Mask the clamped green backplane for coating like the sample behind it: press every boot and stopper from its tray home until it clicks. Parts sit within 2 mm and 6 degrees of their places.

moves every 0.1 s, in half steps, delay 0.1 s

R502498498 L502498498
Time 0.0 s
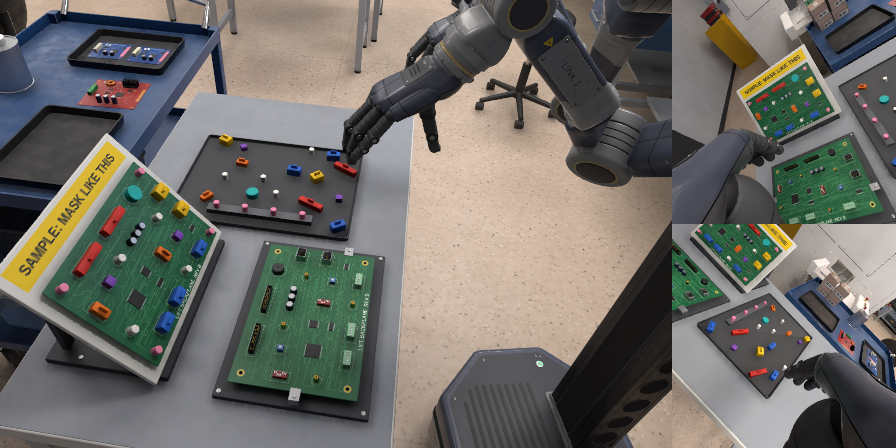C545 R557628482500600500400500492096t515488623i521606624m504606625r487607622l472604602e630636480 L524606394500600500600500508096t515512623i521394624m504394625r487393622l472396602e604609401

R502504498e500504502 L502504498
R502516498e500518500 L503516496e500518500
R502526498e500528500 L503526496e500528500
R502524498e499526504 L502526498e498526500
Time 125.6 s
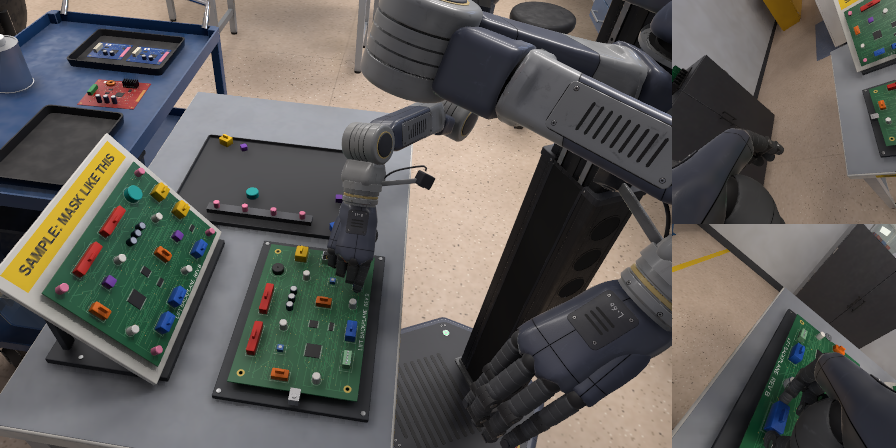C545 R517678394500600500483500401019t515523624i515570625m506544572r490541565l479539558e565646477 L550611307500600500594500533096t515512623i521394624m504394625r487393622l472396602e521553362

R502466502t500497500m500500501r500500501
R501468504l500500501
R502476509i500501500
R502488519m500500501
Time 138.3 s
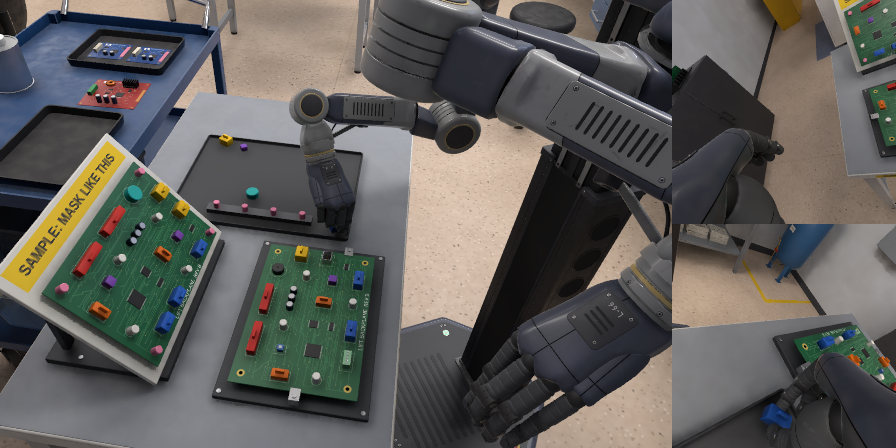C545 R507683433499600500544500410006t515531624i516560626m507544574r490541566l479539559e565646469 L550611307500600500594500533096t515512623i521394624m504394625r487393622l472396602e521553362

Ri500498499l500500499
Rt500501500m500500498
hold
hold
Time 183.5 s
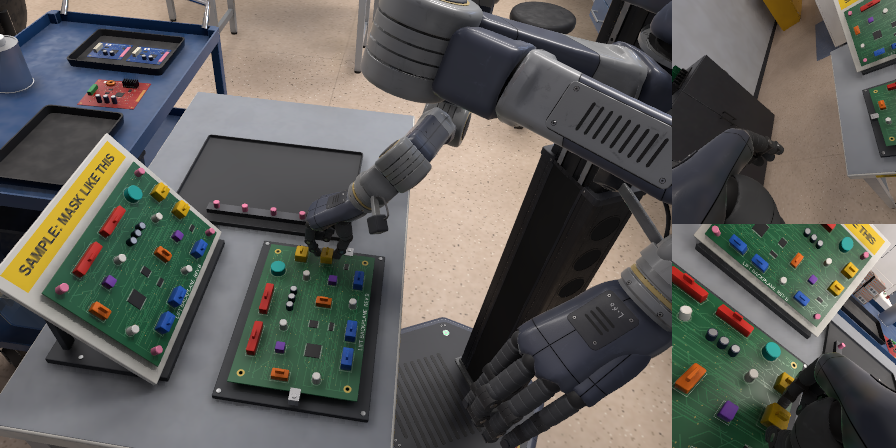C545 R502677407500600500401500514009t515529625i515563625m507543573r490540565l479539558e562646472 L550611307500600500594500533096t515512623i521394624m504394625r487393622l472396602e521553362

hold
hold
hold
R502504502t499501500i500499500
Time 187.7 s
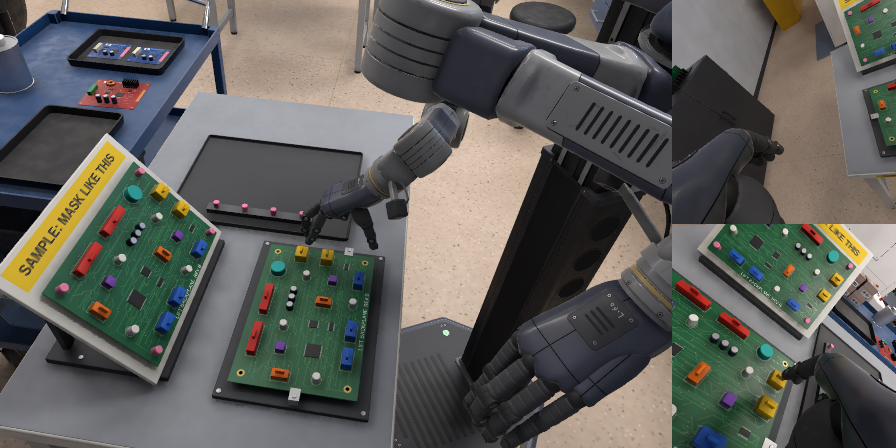C545 R508668407500600500401500514096t515488623i524602625m506606625r490540566l479539559e561646471 L550611307500600500594500533096t515512623i521394624m504394625r487393622l472396602e521553362

R489502524500490500500t500515501m500488500
R484504529500482500500t500513500i500496498m500488500
R481504533500480500500t500514500i500493499m500488500
R481504533500480500500t500513500i500489500m500488500
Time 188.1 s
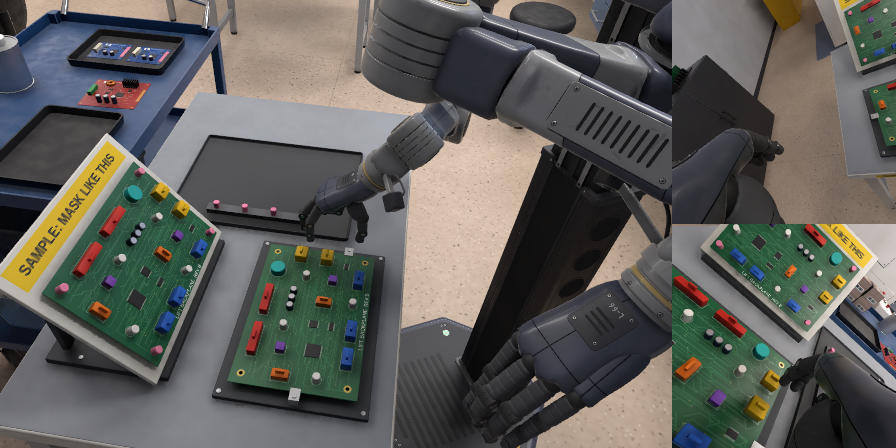C545 R505668412500600501400500505068t515508624i523592625m506591625r490540566l479539559e564646478 L550611307500600500594500533096t515512623i521394624m504394625r487393622l472396602e521553362

R483504533500478502500t500511500i500488500m501488500
R483504533500478502500t500509500i500488500m501488500
R483504533498480500500t500507500i500488500m500488500
R483506533498480500500t500501500i500493500m500495500e514490530
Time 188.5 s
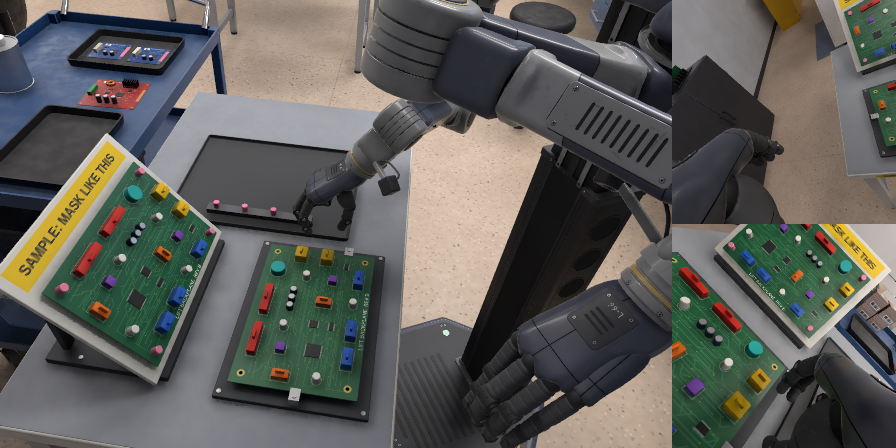C545 R501670419500600501401500488039t515522624i523576626m507575625r490540566l479539559e569644485 L550611307500600500594500533096t515512623i521394624m504394625r487393622l472396602e521553362

R481506533500478500500t500502500i500495500m500496500
R481504531500478500500t500499500i500499500m500499500
R481504533500480502500t500501500r500500499l500500499
R483504531500480502500i500499500m500499500r500500501l500500501
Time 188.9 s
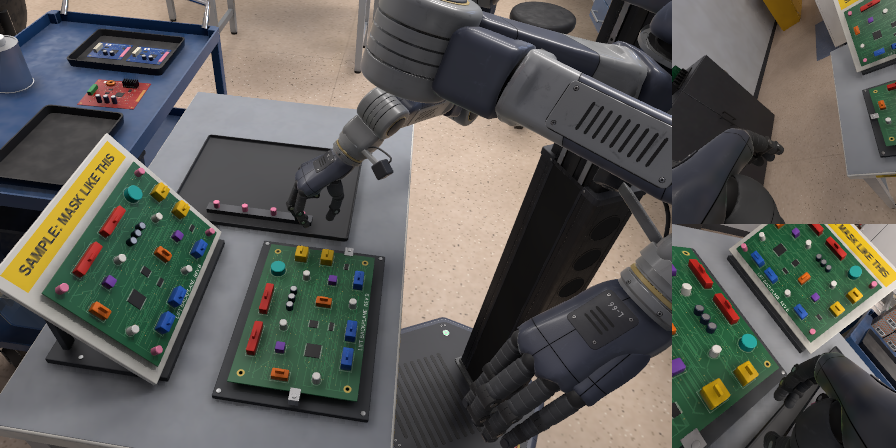C545 R496671426500600500404500473032t515523624i523570626m506570625r490540566l479539559e572642489 L550611307500600500594500533096t515512623i521394624m504394625r487393622l472396602e521553362

R483506533500478500500r500501500l500500499
R483506533500478500500t500501500r500500501l500500501
R483508531500480500500t500502500i500499500r500500499l500500499
R484510529500480500500t500501500r500500501l500500501
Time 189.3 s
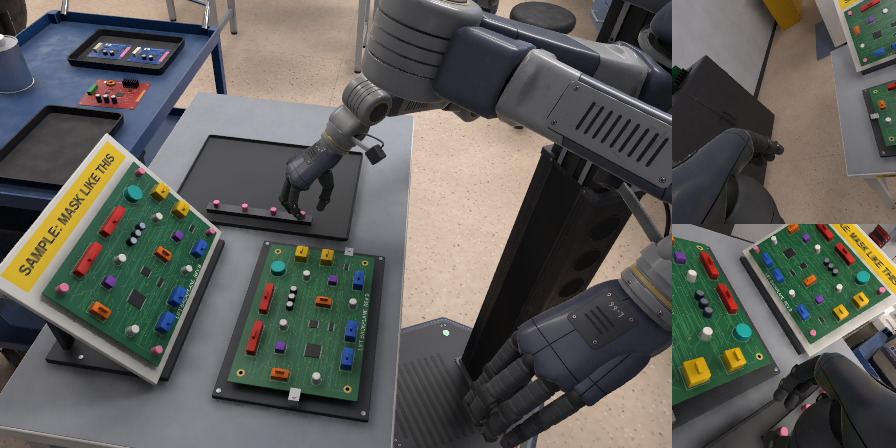C545 R492672433500600500410500457030t515524624i523569626m506569625r490540566l478539559e575641491 L550611307500600500594500533096t515512623i521394624m504394625r487393622l472396602e521553362

R487512524500484500500
R492514517500490502500
R498512510
R499510504
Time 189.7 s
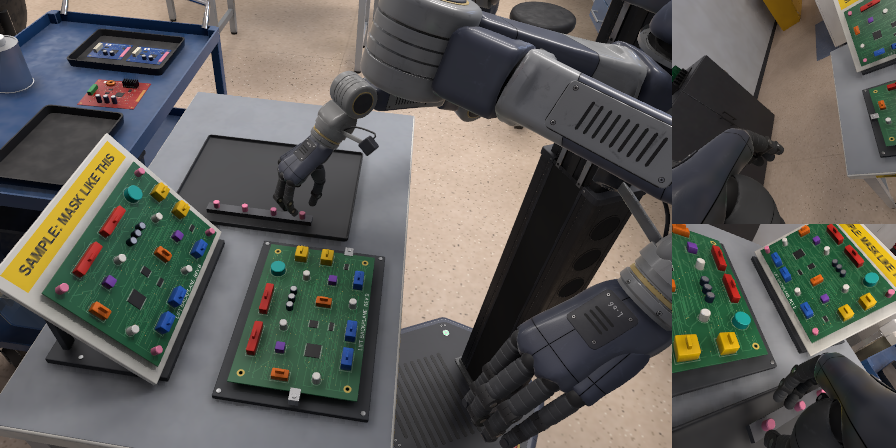C545 R489675437500600500414500449029t515525624i523569626m506569625r490540567l478539560e576641491 L550611307500600500594500533096t515512623i521394624m504394625r487393622l472396602e521553362

Rr500500499
hold
hold
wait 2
R504500499
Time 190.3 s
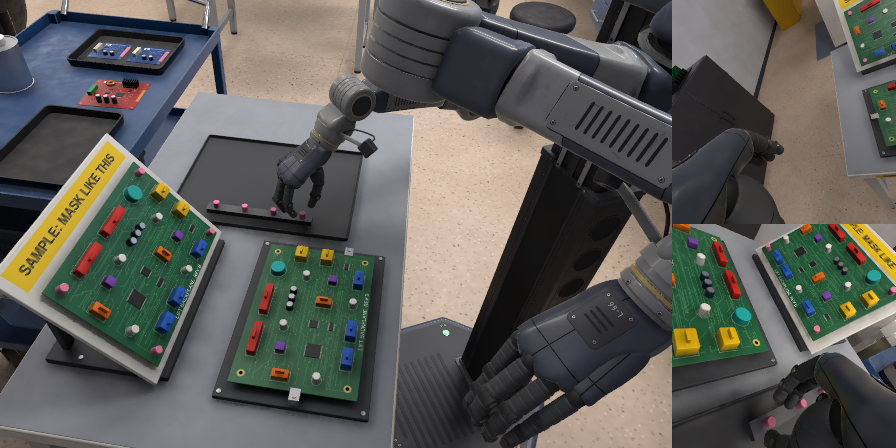C545 R489676437499600500414500448029t515525624i523569626m506569625r490540566l478539560e576641491 L550611307500600500594500533096t515512623i521394624m504394625r487393622l472396602e521553362

hold
R502498500
hold
hold
R504510503500498500500t500504500i500495500m500496500
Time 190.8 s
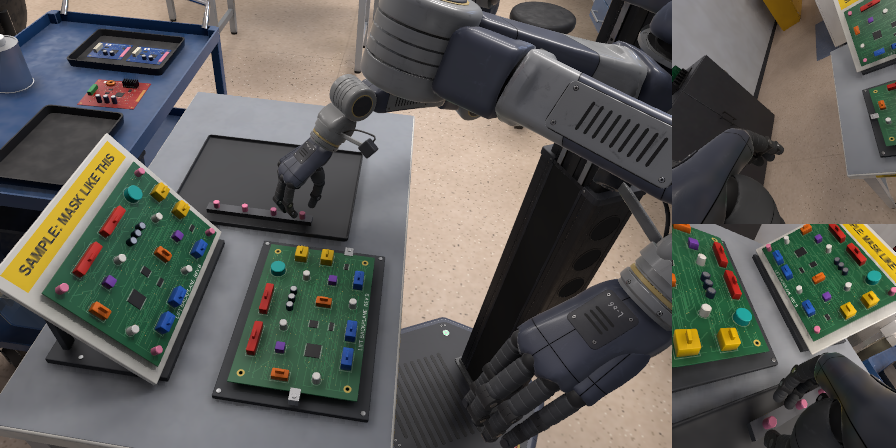C545 R489676437499600500414500448029t515525624i523569626m506569625r490540566l478539560e576641491 L550611307500600500594500533096t515512623i521394624m504394625r487393622l472396602e521553362

R505520505t500505500m500495500
R505520505500498498500t500505500i500494500m500495500
R504512503t500504500i500494500m500495500
R502504500t500504500i500494500m500495500
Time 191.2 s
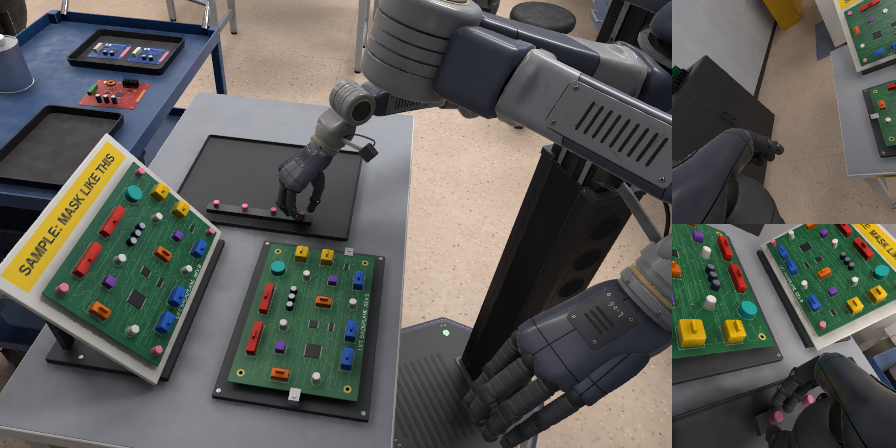C545 R490680438500600500415500447017t515530624i523562626m506563625r490540566l478539560e577640492 L550611307500600500594500533096t515512623i521394624m504394625r487393622l472396602e521553362

Rt500504500i500494500m500495500
Rt500504500i500494500m500495500
R502500500t500504500i500494500m500495500
Rt500505500i500494500m500495500
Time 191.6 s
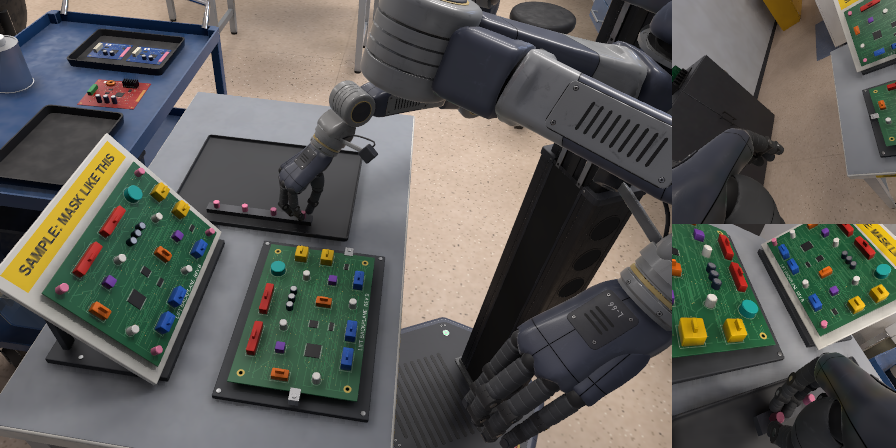C545 R490680438500600500415500447008t515534625i524556626m506558626r490540566l478539560e577640492 L550611307500600500594500533096t515512623i521394624m504394625r487393622l472396602e521553362

Rt500502499i500498499m500499499
R502500500t500505498i499498498m500498498r500500498l501500498
Rr500500497
Rt500508499i499496499m499495499r500500497l501500497
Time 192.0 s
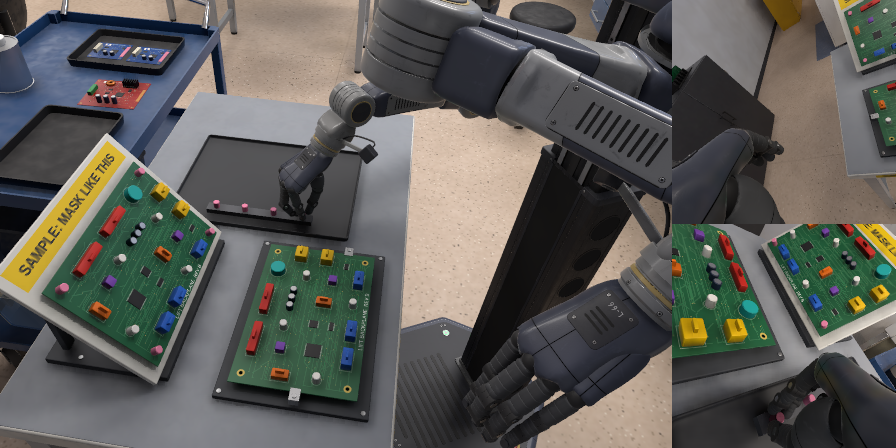C545 R490680437500600500415500447005t515535624i524553626m507557625r490540565l479539559e577640492 L550611307500600500594500533096t515512623i521394624m504394625r487393622l472396602e521553362

Rt500507499r500500497
R502494500
R502490500i499495498r500501498l500501498
R500484500
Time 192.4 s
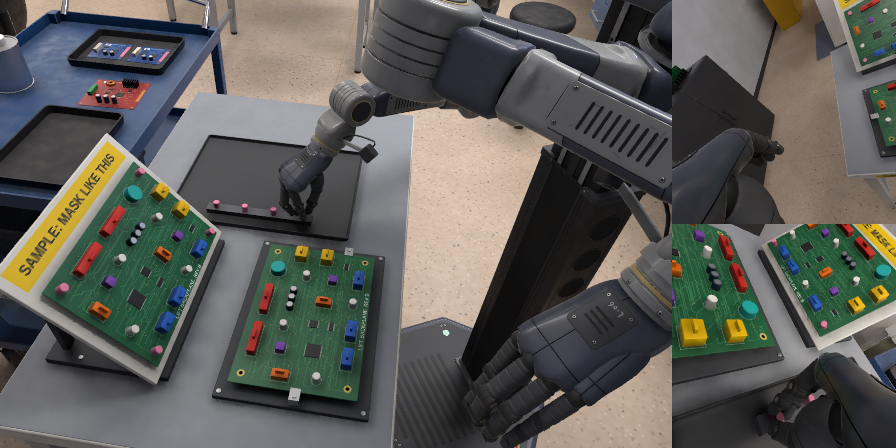C545 R490679437500600500415501447003t515536625i524552626m506556626r490540561l479540556e577640492 L550611307500600500594500533096t515512623i521394624m504394625r487393622l472396602e521553362

R502480500i500498499
R507470497
R515462489500498500500
R539460461500492500500
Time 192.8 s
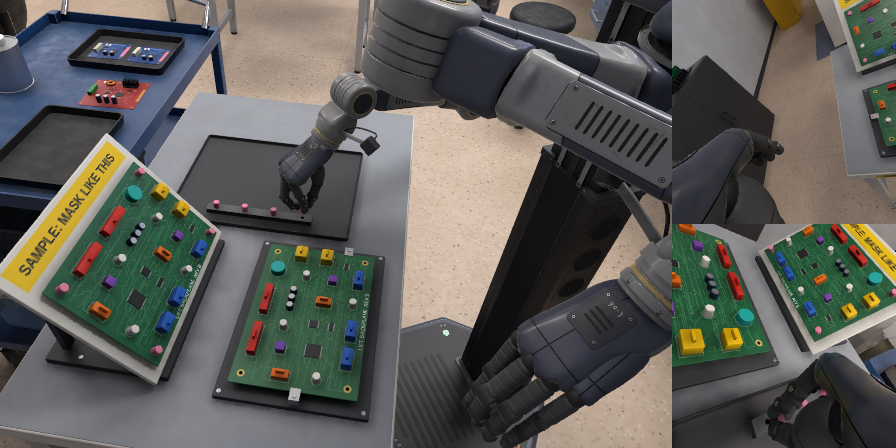C545 R491673436500600500415500447002t514535625i523548625m506556626r490541561l479540555e576641491 L550611307500600500594500533096t515512623i521394624m504394625r487393622l472396602e521553362

R567466434500488500500
R580474421500488500500e483496521
R583482417500488500500t502507498i501503501e475500513
R585490417500486498500e472506498
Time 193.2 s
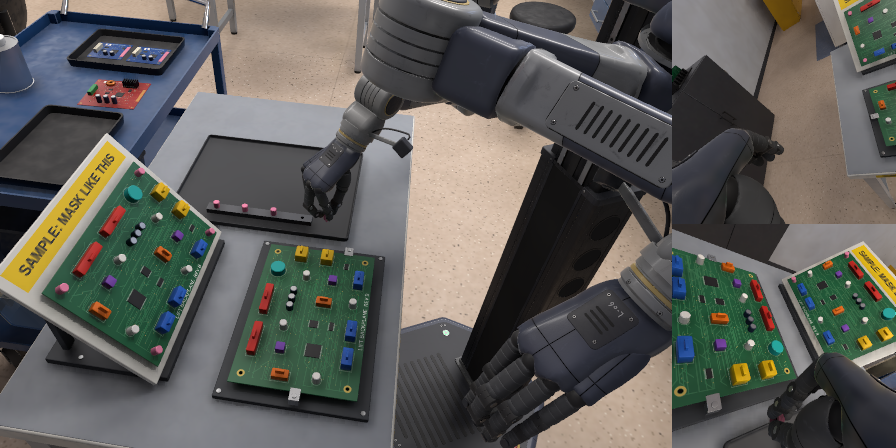C545 R504668422500600500420500440002t514535625i523548625m506556626r490541561l479540555e574640494 L550611307500600500594500533096t515512623i521394624m504394625r487393622l472396602e521553362

R580496421498488498500e472510488
R562516439498490500500
R541536461t499506498i499500499
R522540482500496500500
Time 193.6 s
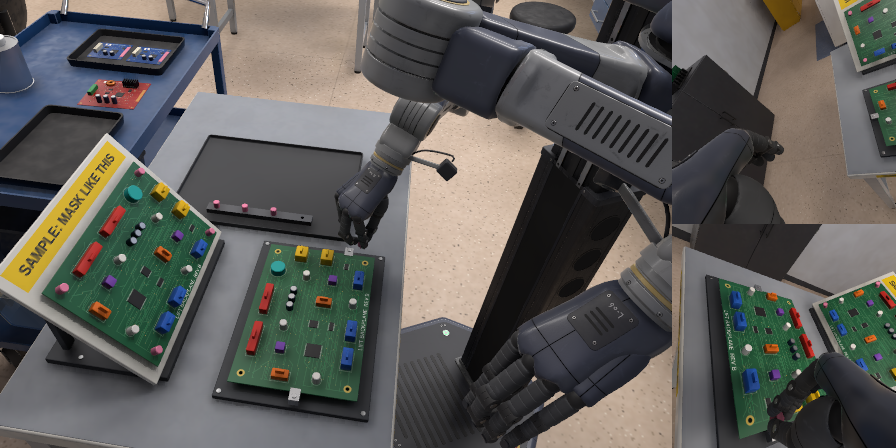C545 R520671406500600500425500434002t516536625i524550626m506556626r490541561l479540555e568641494 L550612307500600500594500533096t515512623i521394624m504394625r487393622l472396602e521553362

R509530496
R502516502
hold
hold
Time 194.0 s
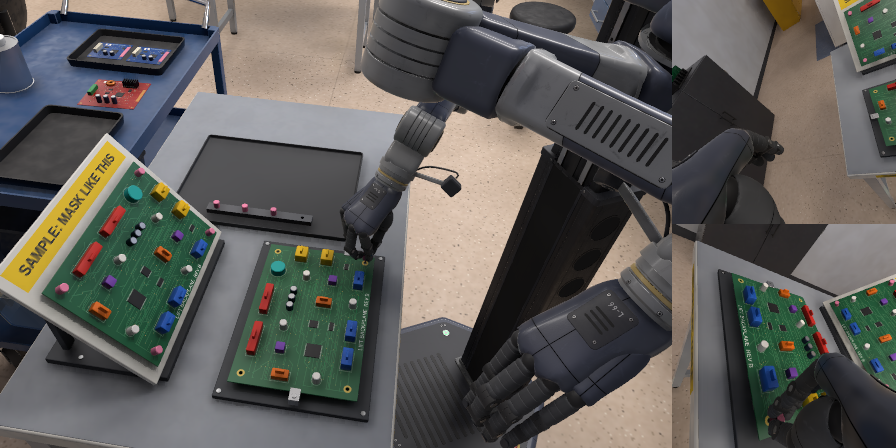C545 R521675406500600500426500433002t515536625i523549625m506556626r490541561l479540555e568641495 L550611307500600500594500533096t515512623i521394624m504394625r487393622l472396602e521553362

R502500500
R502498500m500495497
R502494500t501508498m500494497
R502490500m500495498
R502486500t501507498l500500499
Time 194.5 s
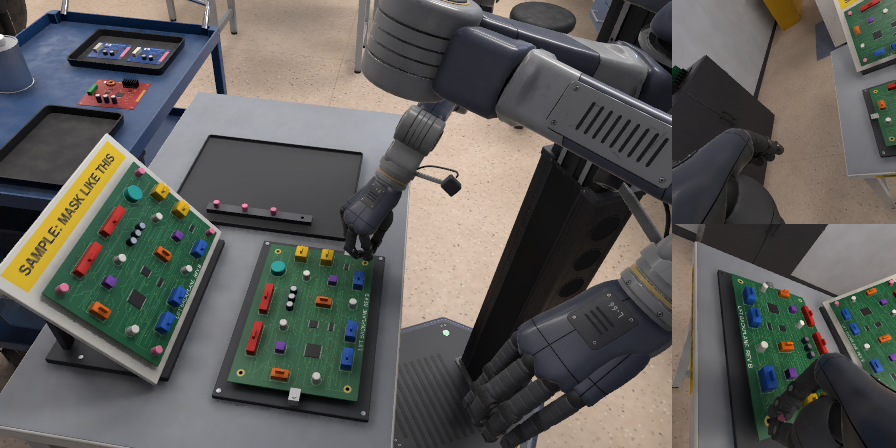C545 R521674406500600500426500433002t515536625i523549625m506556626r490541561l479540555e568641494 L550611307500600500594500533096t515512623i521394624m504394625r487393622l472396602e521553362

R500482502
R497472505
R489466516500502500500
R463474541500508500500
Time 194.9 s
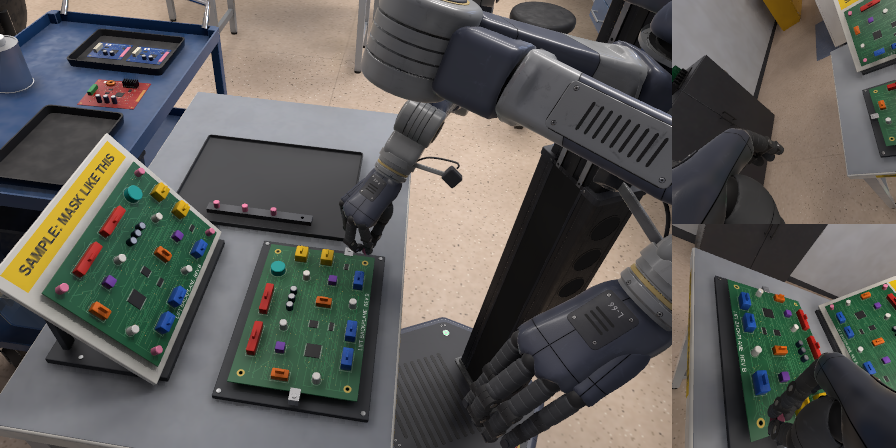C545 R519668407500600500425500434002t515536625i523549625m506556626r490541560l479540554e569641493 L550611307500600500594500533096t515512623i521394624m504394625r487393622l472396602e521553362

R437488569500512500500
R424500580500514500500
R422506582500514500500t500509497m500494497r499500499e522496501
R421512584500512500500e516500493
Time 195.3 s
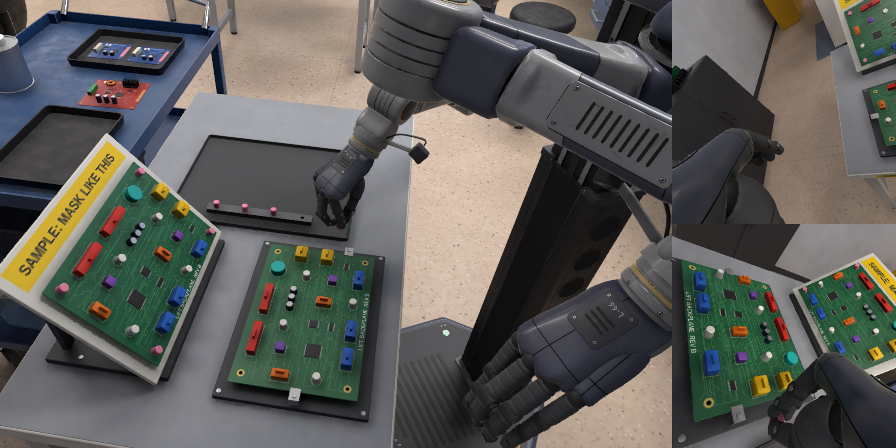C545 R506667421500600500420500440002t515536625i523549625m506556626r490541560l479540554e573640494 L550611307500600500594500533096t515512623i521394624m504394625r487393622l472396602e521553362

R424514580500512502500t500510497r500501498l500501499
R440522565500510502500
R458530546500508500500r500501498l500501499
R478532526
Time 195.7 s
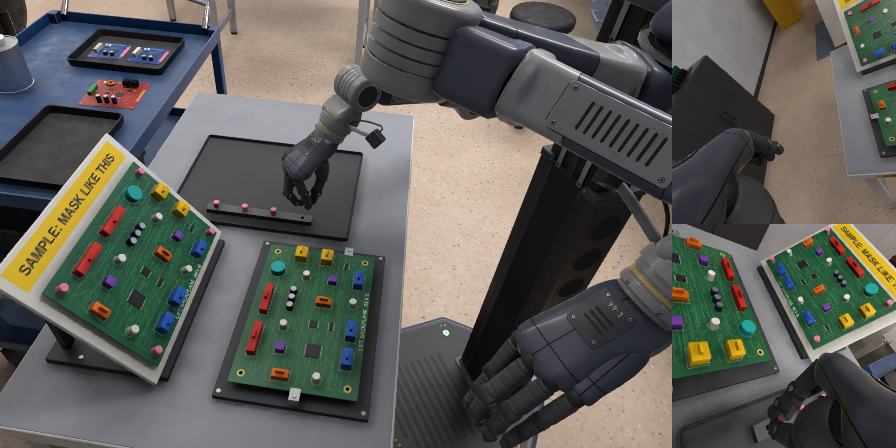C545 R490673437501600499415500447002t515536625i523549625m506556626r490542558l478541553e576641491 L550611307500600500594500533096t515512623i521394624m504394625r487393622l472396602e521553362

R492526511
R500516502
R502504500502500502500
hold
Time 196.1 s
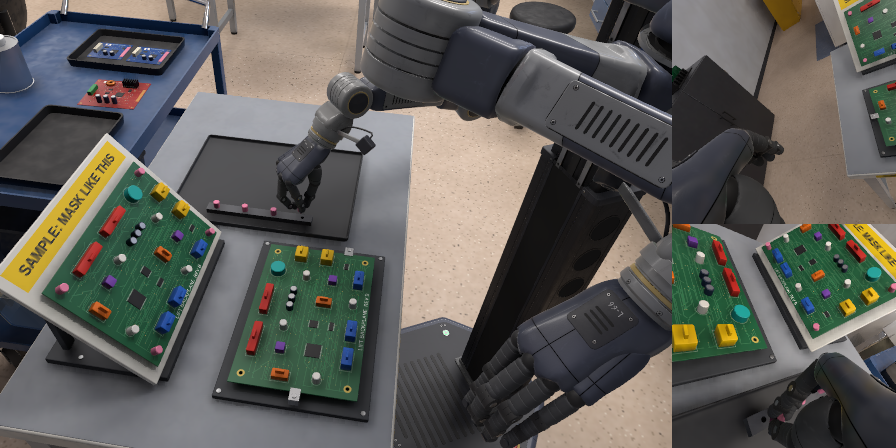C545 R489677439501600500415500448002t515536625i523549625m506556626r490542558l478542553e576641491 L550611307500600500594500533096t515512623i521394624m504394625r487393622l472396602e521553362

hold
R506500493
R509502488
R506504489
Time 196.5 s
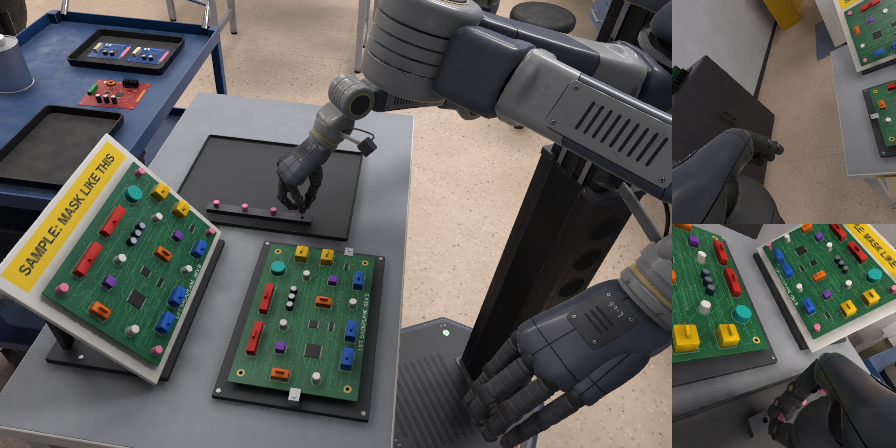C545 R489677437500600500415500448002t515536625i523549625m506556626r490542558l478542553e576640491 L550611307500600500594500533096t515512623i521394624m504394625r487393622l472396602e521553362

R503504496
R502506500
R502506500
R502506500
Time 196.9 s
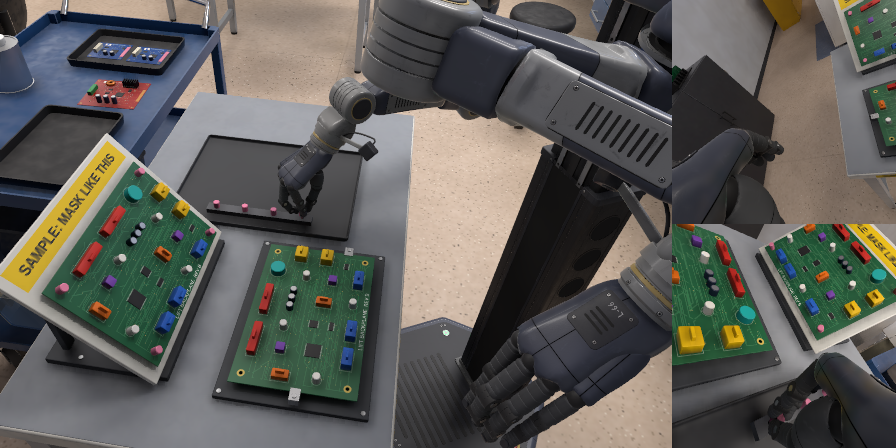C545 R490678437500600500415500448002t515536625i523549625m506556626r490542558l478542553e576640492 L550611307500600500594500533096t515512623i521394624m504394625r487393622l472396602e521553362

R502506500
R502508500
R502506500
R502504500
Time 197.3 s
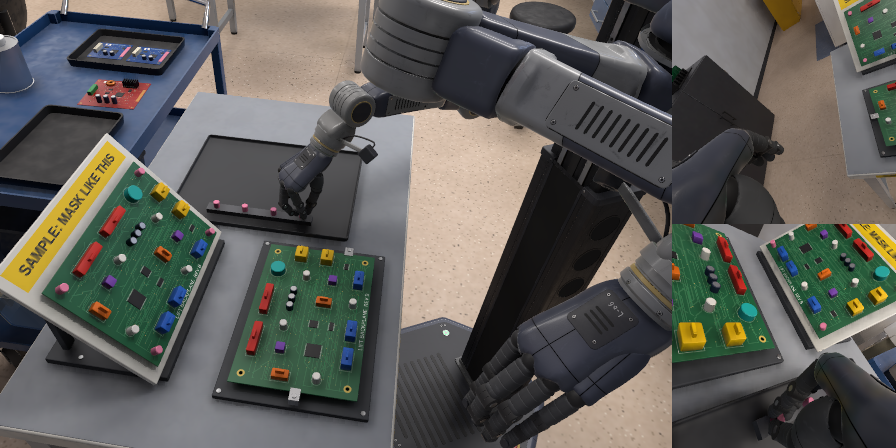C545 R490680437500600500415500448002t515536625i523549625m506556626r490542558l478542553e576640492 L550611307500600500594500533096t515512623i521394624m504394625r487393622l472396602e521553362

hold
hold
hold
Rt500505499m500497498
Rt500499500i500501500m500499500
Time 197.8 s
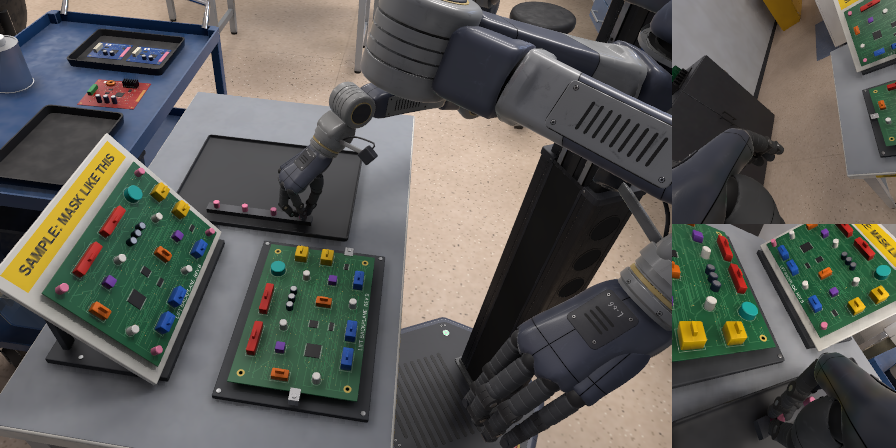C545 R490680437500600500415500448002t515536625i523549625m506556626r490542558l478542553e576640492 L550611307500600500594500533096t515512623i521394624m504394625r487393622l472396602e521553362

Rt500499500i500502501m500502500
Rt500498499i500505501m500503500
Rt500497500i501506501m500504500
Rt500493500i501513501m500507500r500500502l500500501
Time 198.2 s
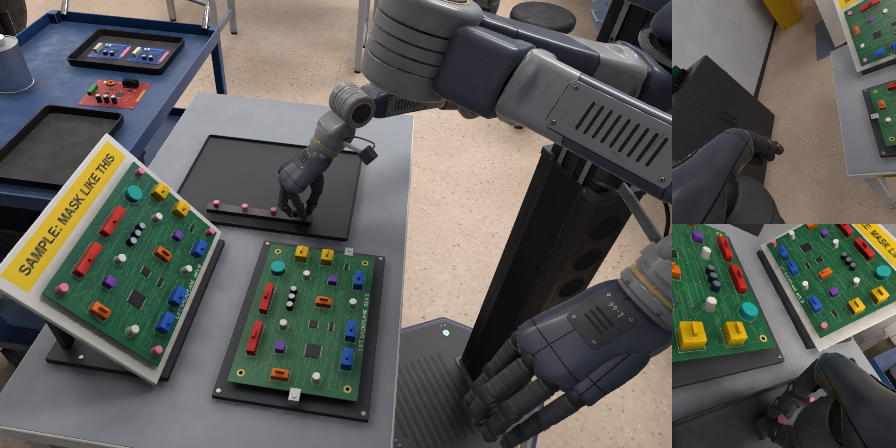C545 R490680437500600500415500448006t514533624i522550625m506559626r490542558l478542553e576640492 L550611307500600500594500533096t515512623i521394624m504394625r487393622l472396602e521553362

Rt501490500i500519501m500510499l501498503
Rt501494499i500516499r500497504l500499503
Rt500497500r500498504l501498503
Ri501503499r500498504l501498503
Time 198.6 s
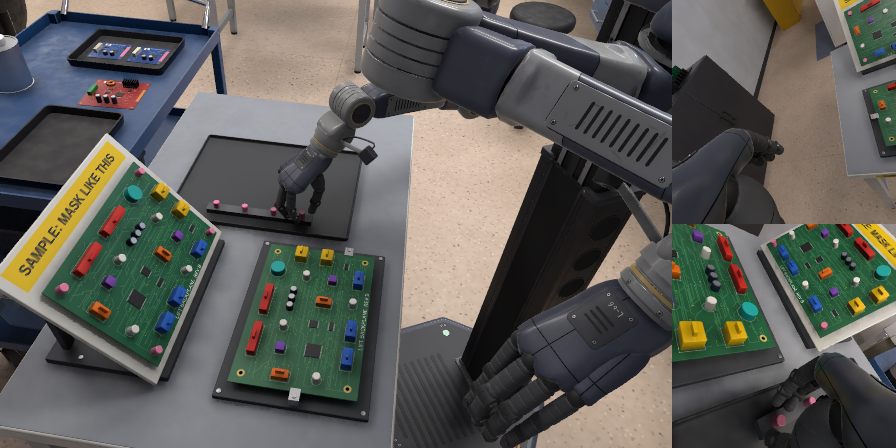C545 R490680437500600500415500448028t515525624i523567626m506568625r490540561l478540556e576640492 L550611307500600500594500533096t515512623i521394624m504394625r487393622l472396602e521553362

Rr500500502l501499503
Rt500501500m501500500r500500502
hold
Rr500500502l500500501
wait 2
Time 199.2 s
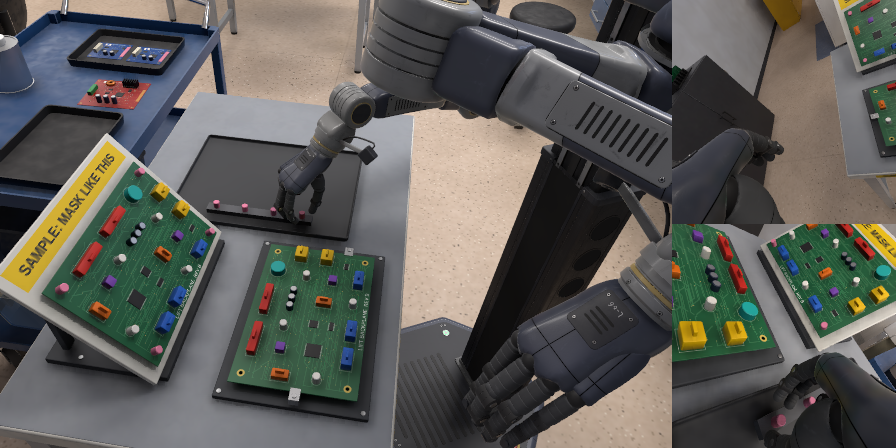C545 R490680437500600500415500448029t515525625i524569625m507569625r490540566l479539559e576640492 L550611307500600500594500533096t515512623i521394624m504394625r487393622l472396602e521553362

R502494500
R502488500
R502480502
R502476502
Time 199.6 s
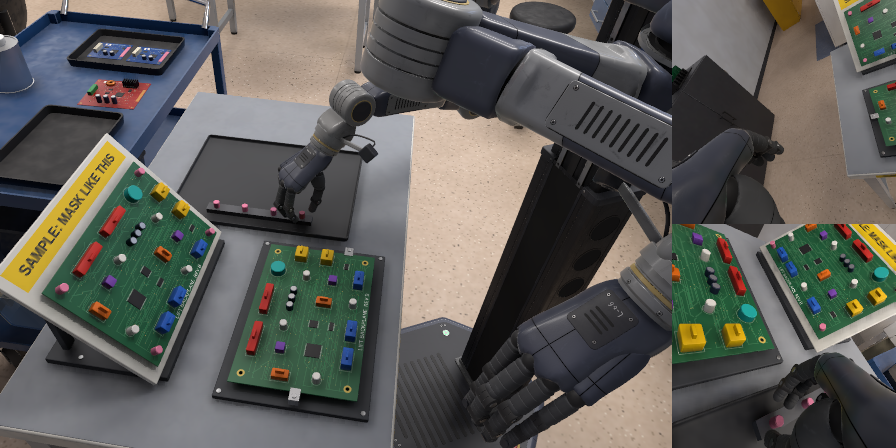C545 R490678437500600500415500448029t515525625i524569625m507569625r490540566l479539560e576640491 L550611307500600500594500533096t515512623i521394624m504394625r487393622l472396602e521553362

R502480500
hold
hold
hold
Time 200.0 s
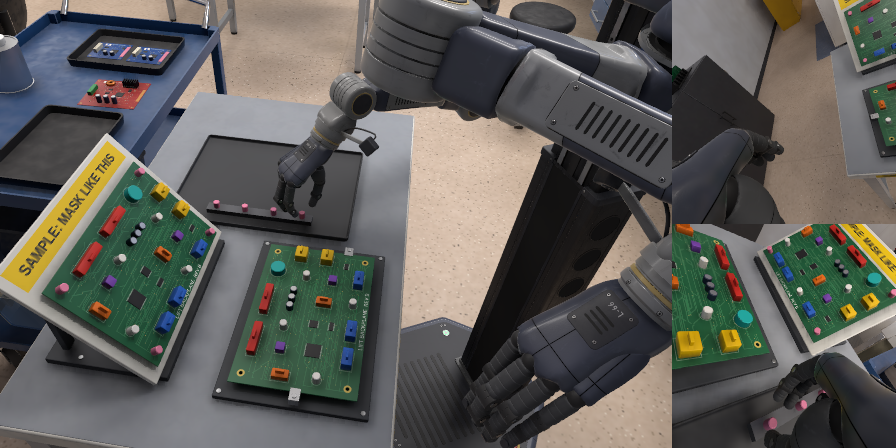C545 R490675437500600500415500448029t515525625i524569625m507569625r490540566l479539560e576641491 L550611307500600500594500533096t515512623i521394624m504394625r487393622l472396602e521553362

R504504503
R503506505
hold
hold
R502500500
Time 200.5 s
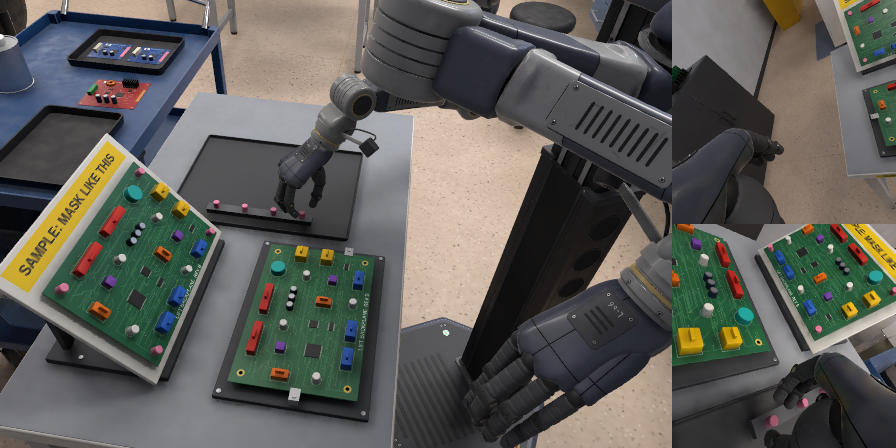C545 R490676437500600500415500448029t515525625i524569625m507569625r490540566l479539560e576640491 L550611307500600500594500533096t515512623i521394624m504394625r487393622l472396602e521553362

hold
R502502500t500505500i500496500m500496500
R502510502
R501518504t500505500i500495500m500495500
R501518504t500505500i500495500m500495500
R500512500t500504500i500495500m500495500
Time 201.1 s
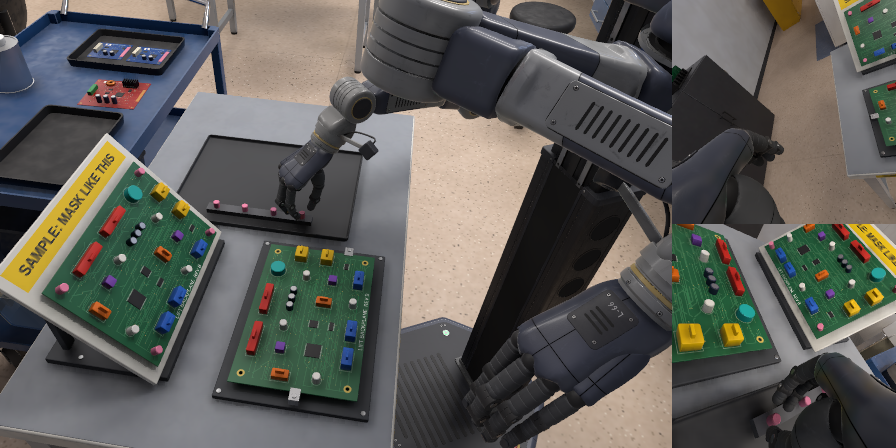C545 R490679438500600500415500448019t515530625i524564625m507564625r490540566l479539560e577640492 L550611307500600500594500533096t515512623i521394624m504394625r487393622l472396602e521553362

Rt500505500i500495500m500495500
R502500500t500505500i500495500m500495500
Rt500505500i500495500m500495500
Rt500501500i500495500m499500500
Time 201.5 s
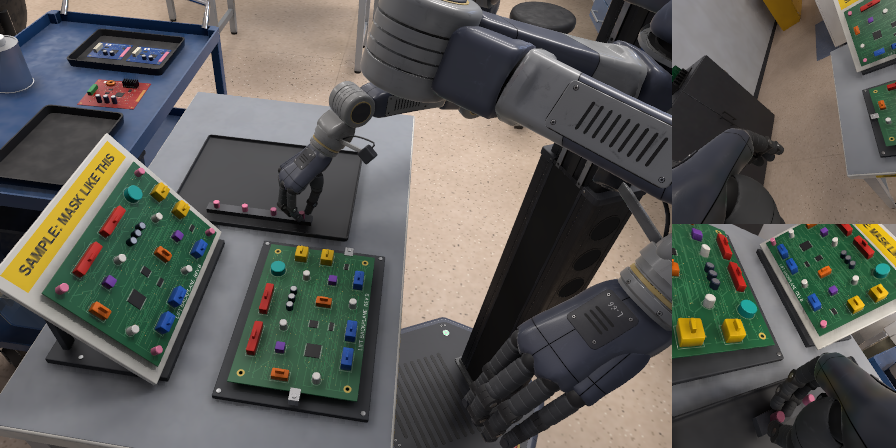C545 R490680438500600500415500448009t515535625i524558625m507559625r490540566l479539560e577640492 L550611307500600500594500533096t515512623i521394624m504394625r487393622l472396602e521553362

R502500500i500495500
Rt500503499i500498500m500498500
Rt501508498i499499499m500496499r500501498l500501499
Rr500500497l501501498
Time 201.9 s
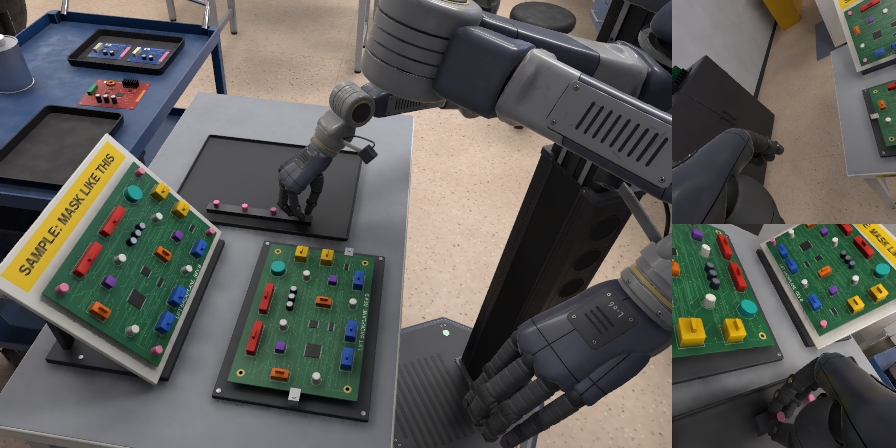C545 R490680438500600500415500448005t515536625i524554626m506558626r490540566l479539560e577640492 L550611307500600500594500533096t515512623i521394624m504394625r487393622l472396602e521553362

Ri499499499r500500497l501500497
Rt500506498i499497499r500500497l500500497
R502494500
R502490500r500501498
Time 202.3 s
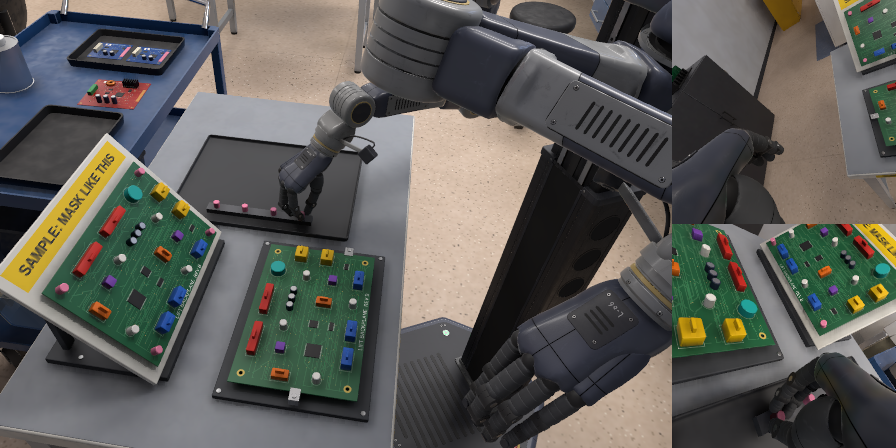C545 R490680438500600500415500448004t515537625i524555625m506558626r490540563l479539557e577640492 L550611307500600500594500533096t515512623i521394624m504394625r487393622l472396602e521553362

R502484500
R502480500
R505470497500498500500
R515462489
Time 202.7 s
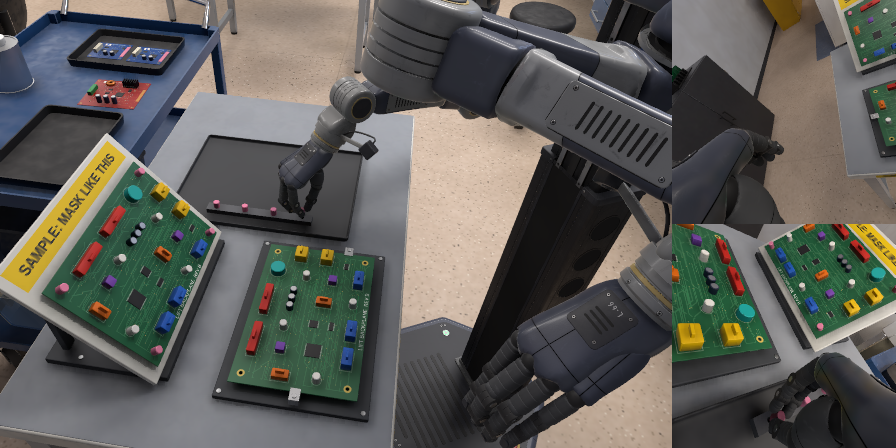C545 R490677437500600500415500448004t515537624i523555625m506558626r490541561l478539556e577640492 L550611307500600500594500533096t515512623i521394624m504394625r487393622l472396602e521553362

R541460461500494500500e490500510
R567466434500488500500e488496520
R580474421500486500500e484496517
R583482417500488498500e478502508
